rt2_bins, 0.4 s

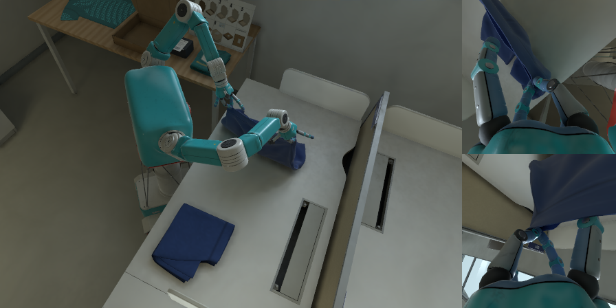R 573 -339 286, 57 -3 -82, 45 85 28, 0, tips 0 -3 123, 75 0 122, 0 5 121, -83 0 119. L 345 -84 288, 23 -36 -90, -76 -65 6, 0, tips 0 -4 121, 76 0 121, 0 -12 127, -85 0 118. Base. Camera -40 -1001 1392, 23 50 -84, 94 -32 7

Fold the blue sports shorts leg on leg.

0 127 127 127 128 129 128 255 128 128 128 128 128 128 128 128 128 128 128 128 126 127 126 128 128 128 255 128 128 128 128 128 128 128 128 128 128 128 128 128 128 128
